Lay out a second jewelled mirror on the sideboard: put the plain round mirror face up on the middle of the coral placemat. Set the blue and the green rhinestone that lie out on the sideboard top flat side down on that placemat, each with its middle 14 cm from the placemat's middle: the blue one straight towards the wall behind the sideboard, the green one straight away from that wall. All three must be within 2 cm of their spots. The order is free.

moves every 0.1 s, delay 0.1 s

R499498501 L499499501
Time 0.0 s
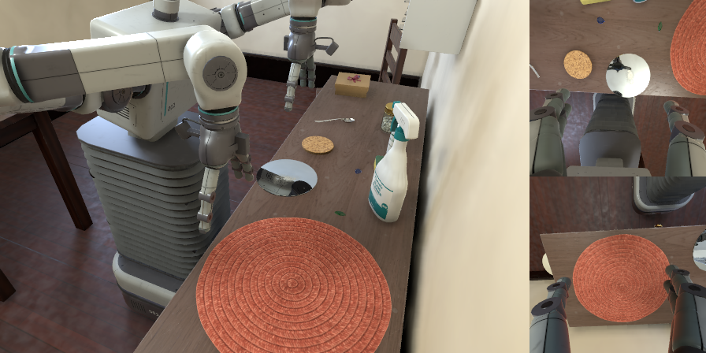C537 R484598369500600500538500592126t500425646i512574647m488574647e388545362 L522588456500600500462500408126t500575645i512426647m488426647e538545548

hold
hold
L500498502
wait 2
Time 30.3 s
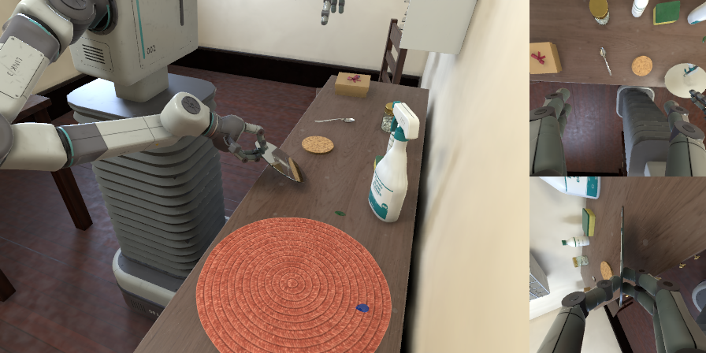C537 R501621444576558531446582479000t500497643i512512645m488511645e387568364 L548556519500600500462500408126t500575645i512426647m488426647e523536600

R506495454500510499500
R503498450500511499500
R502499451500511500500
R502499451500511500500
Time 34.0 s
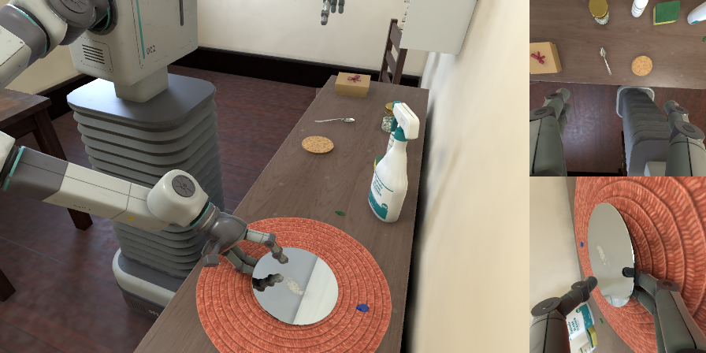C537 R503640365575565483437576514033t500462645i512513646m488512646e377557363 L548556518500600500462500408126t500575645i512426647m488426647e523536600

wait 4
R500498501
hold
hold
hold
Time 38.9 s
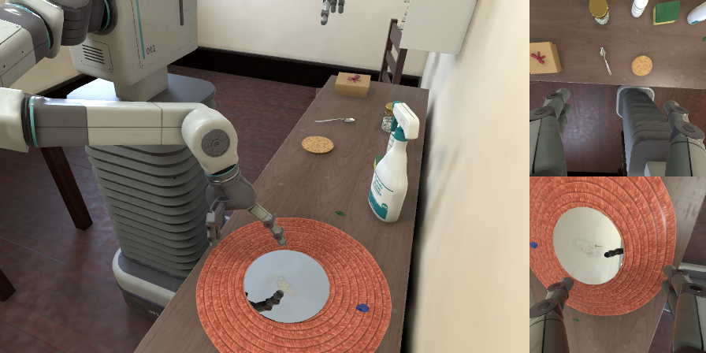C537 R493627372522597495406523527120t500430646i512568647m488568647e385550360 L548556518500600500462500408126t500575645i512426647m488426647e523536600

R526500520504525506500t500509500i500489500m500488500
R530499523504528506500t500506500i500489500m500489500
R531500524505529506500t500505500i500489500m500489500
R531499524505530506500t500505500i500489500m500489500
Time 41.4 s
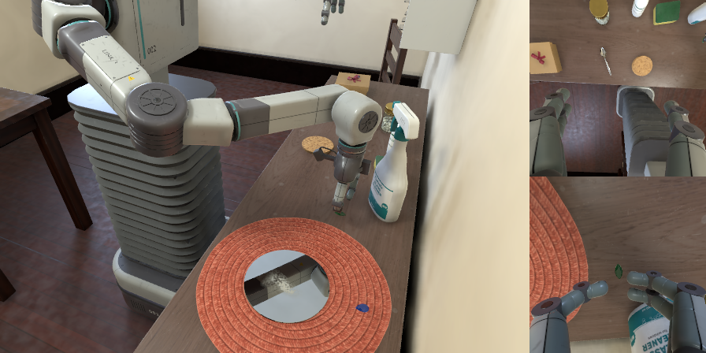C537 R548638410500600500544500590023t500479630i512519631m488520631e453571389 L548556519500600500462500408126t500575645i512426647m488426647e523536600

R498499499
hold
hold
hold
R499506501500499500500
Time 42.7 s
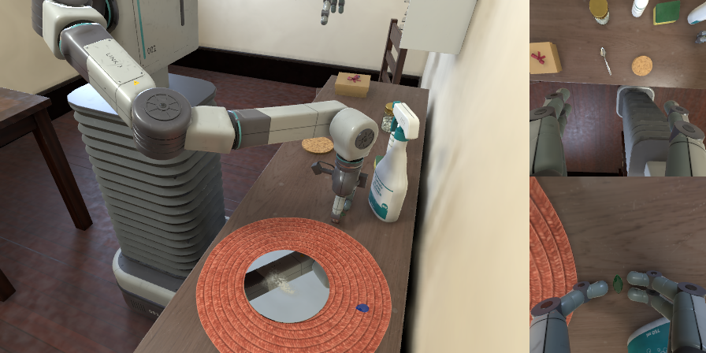C537 R548647410500600500540500591023t500479629i512519630m488520630e453575392 L548556519500600500462500408126t500575645i512426647m488426647e523536600

hold
Rt500503500i500497500m500497500
Rt500505500i500495500m500495500
hold
Rt500504500i500495500m500495500
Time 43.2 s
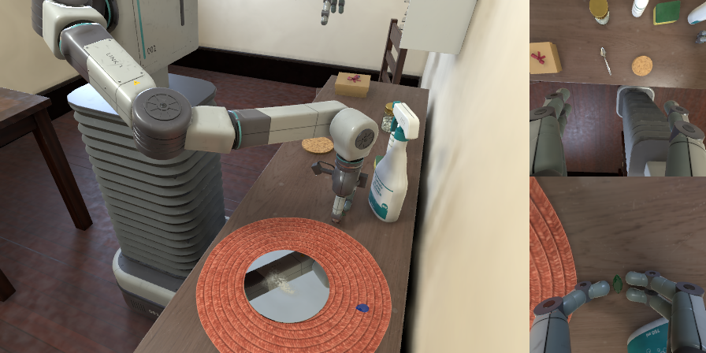C537 R548648410500600500540500591017t500482629i512517630m488517630e453575392 L548556519500600500462500408126t500575645i512426647m488426647e523536600

Ri500496500m500496500
Rt500502501i500496501m500496501
Rt500503501i500496501m500496501
Rt500503500i500496500m500496500
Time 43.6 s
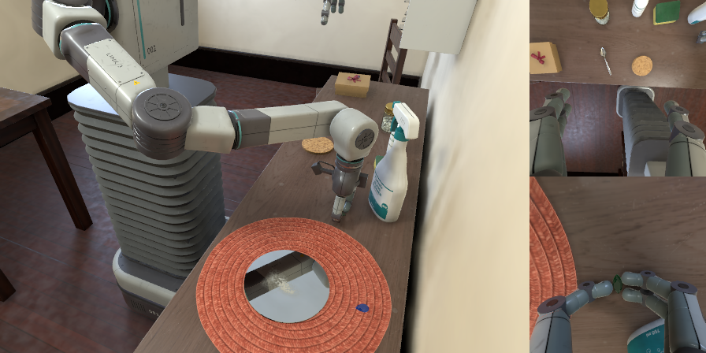C537 R548647410500600500540500591010t500485629i512512630m488512630e453575392 L548556519500600500462500408126t500575645i512426647m488426647e523536600

Rt500504500i500495500m500495500
Rt500504500i500495500m500495500
Rt500500499i500499500m500499500
Rt500501498i500499498m500499498
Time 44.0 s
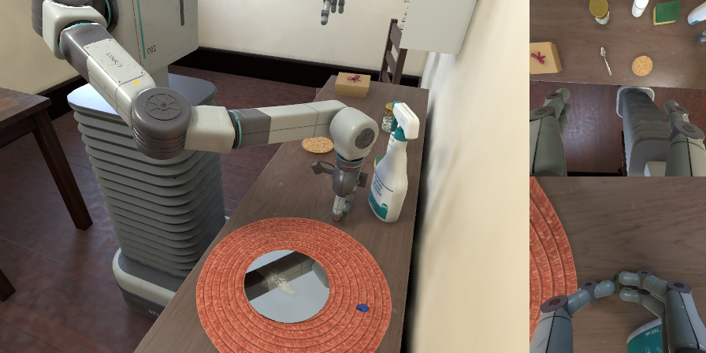C537 R548647410500600500540500591005t500487630i512509632m488510631e454575392 L548556519500600500462500408126t500575645i512426647m488426647e523536600

Ri500499498m500499498
R498497499t500503499i500498499m500498499e502496499
R498494499
R499490500
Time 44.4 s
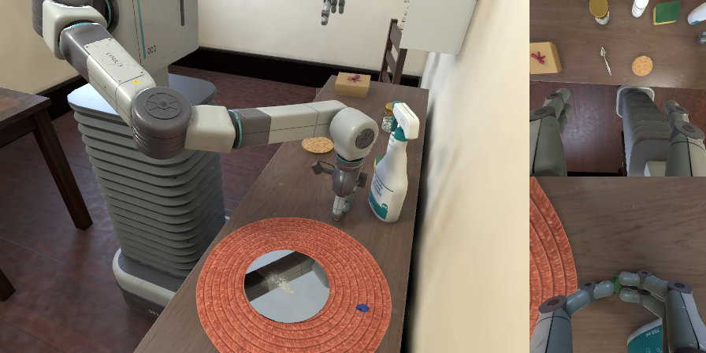C537 R548647410500600500540500592005t500487629i512509630m488510630e454574392 L548556519500600500462500408126t500575645i512426647m488426647e523536600

R499489500
R499489500
R498490500
R499492500
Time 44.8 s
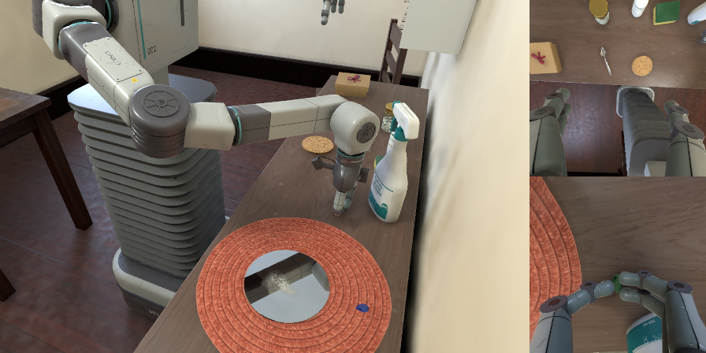C537 R548643410500600500540500591005t500487630i512509631m488510631e453573391 L548556519500600500462500408126t500575645i512426647m488426647e523536600

hold
hold
hold
R491498495
R481497490
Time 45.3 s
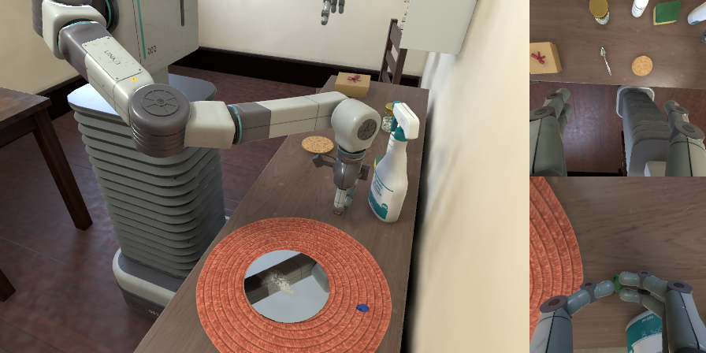C537 R548642410500600500540500591005t500487630i512509631m488510631e454572390 L548556519500600500462500408126t500575645i512426647m488426647e523536600

R471495483
R463494479
R458494475500500500500
R456494474
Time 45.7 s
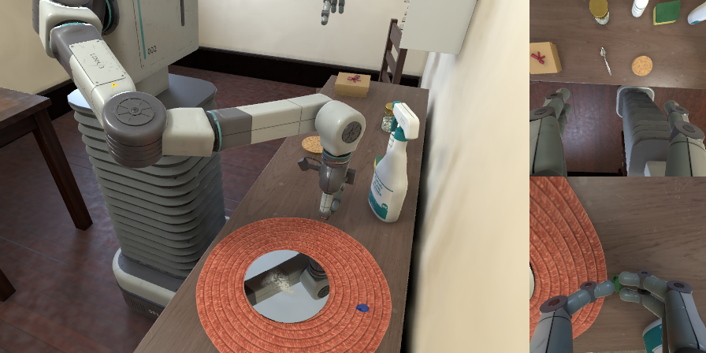C537 R537641404500600500540500591005t500487630i512509631m488510631e443573381 L548556519500600500462500408126t500575645i512426647m488426647e523536600

R454494474e459491474
R455494475
R455495474
R455497474
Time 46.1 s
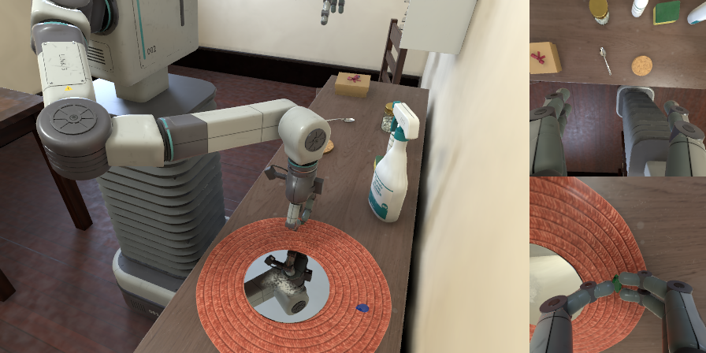C537 R518639393501600500540500592005t500487630i512509631m488510631e424569369 L548556519500600500462500408126t500575645i512426647m488426647e523536600

R455497474
R454498474
R456499475
R458500476
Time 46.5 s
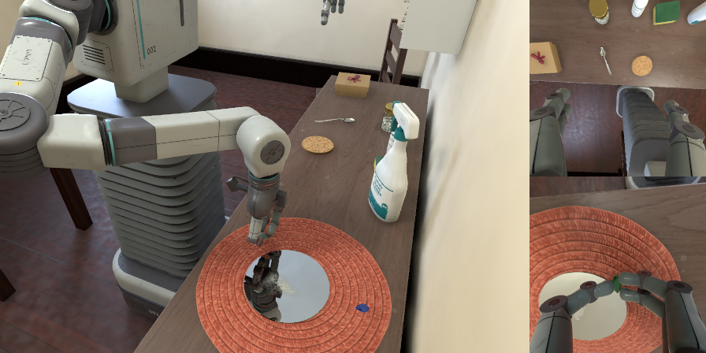C537 R499638382500600500540500592005t500487630i512509631m488510631e405564363 L548556518500600500462500408126t500575645i512426647m488426647e523536600

R465504481
R473509485
R485514492
R495515498
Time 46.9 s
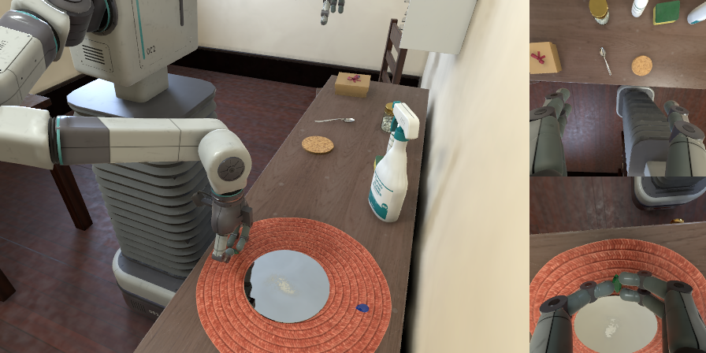C537 R484640373500600500540500592005t500487630i512509631m488510631e390558361 L548556518500600500462500408126t500575645i512426647m488426647e523536600

R500513501
R500507501
R499503501
hold
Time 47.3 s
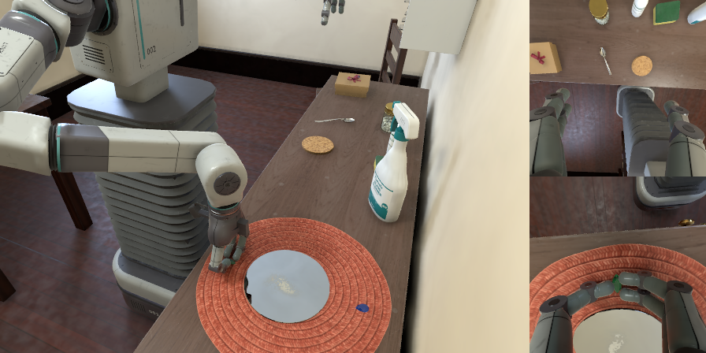C537 R483646372500600500540500591005t500487630i512509631m488510631e391559361 L548556518500600500462500408126t500575645i512426647m488426647e523536600

hold
hold
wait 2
R500498501
R500498502
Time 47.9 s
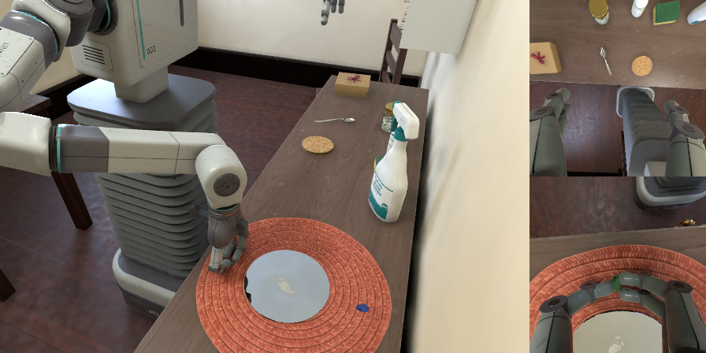C537 R483647372500600500540500592005t500487630i512509631m488510631e391559361 L548556518500600500462500408126t500575645i512426647m488426647e523536600

hold
hold
hold
Rt500501499i500499500m500499500
Rt500501500i500499500m500499500
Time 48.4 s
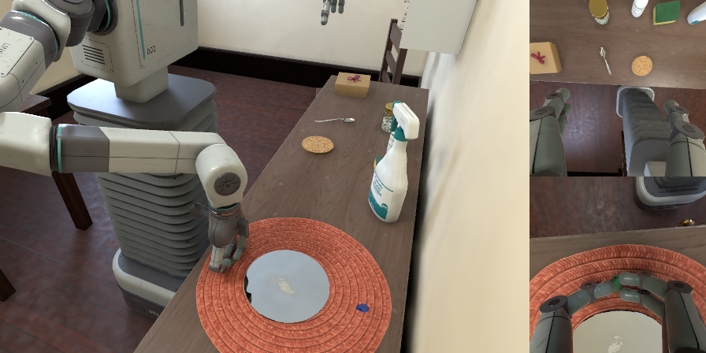C537 R483646372500600500540500592005t500487630i512509631m488510631e391559361 L548556518500600500462500408126t500575645i512426647m488426647e523536600

Rt500499500i500501500m500501500
Rt500498500i500502500m500502500
Rt500497500i500503500m500503500
Rt500493500i500508500m500508500
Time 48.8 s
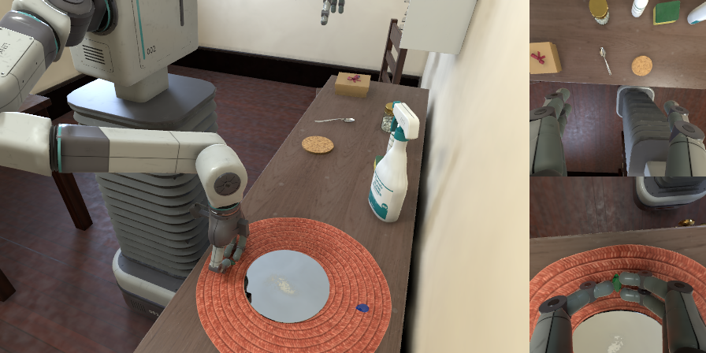C537 R483646372500600500540500592007t500486630i512510631m488511631e391559361 L548556518500600500462500408126t500575645i512426647m488426647e523536600

Rt500489500i500513500m500512500
Rt500486501i500516500m500515500
Rt500490501
hold
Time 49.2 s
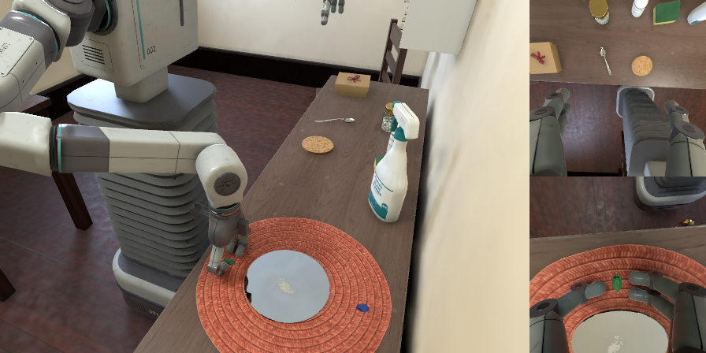C537 R483646372500600500540500592032t500474630i512524631m488523631e391559361 L548556518500600500462500408126t500575645i512426647m488426647e523536600

Rt500498500
hold
Rt500500499
hold
R500495501
R500488501
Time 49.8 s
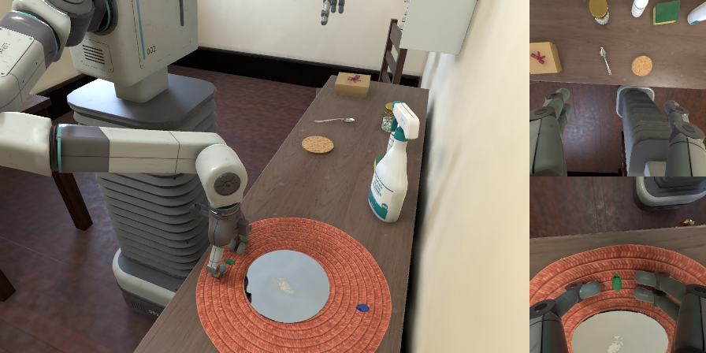C537 R483646372500600500540500592040t500470630i512528631m488528631e391559361 L548556518500600500462500408126t500575645i512426647m488426647e523536600

R499478500
R499468500
R499460497
R499456493
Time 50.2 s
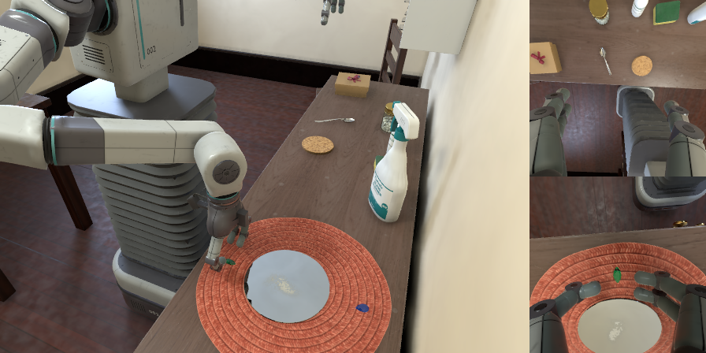C537 R483638372500600500540500592040t500470630i512528631m488528631e389557361 L548556518500600500462500408126t500575645i512426647m488426647e523536600

R499454488e497485498
R500454486e498485498
R499461487
R499470490
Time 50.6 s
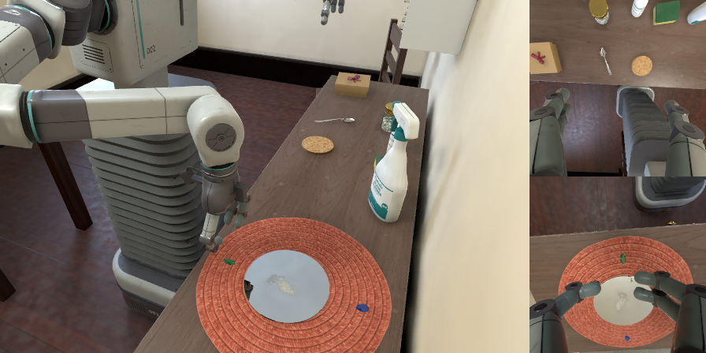C537 R483620368500600500540500592040t500470630i512528631m488528631e387550360 L548555518500600500462500408126t500575645i512426647m488426647e523536600

R499482494
R499492498
hold
hold
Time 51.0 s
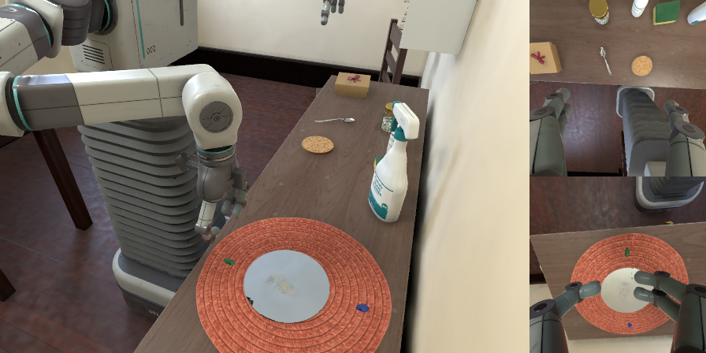C537 R483611365500600500540500592040t500470630i512528631m488528631e386548360 L548556518500600500462500408126t500575645i512426647m488426647e523536600

hold
hold
hold
hold
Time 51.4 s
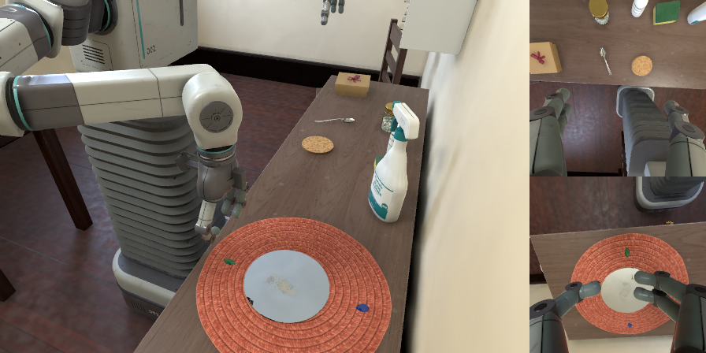C537 R483611365500600500540500592040t500470630i512528631m488528631e386548360 L548556518500600500462500408126t500575645i512426647m488426647e523536600

hold
hold
hold
hold
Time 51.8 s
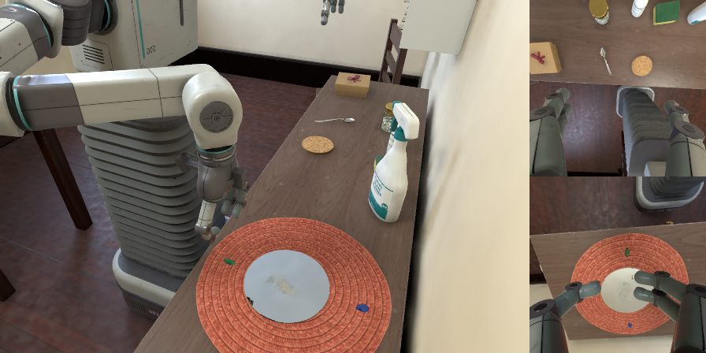C537 R483611365500600500540500592040t500470630i512528631m488528631e386548360 L548556518500600500462500408126t500575645i512426647m488426647e523536600

done
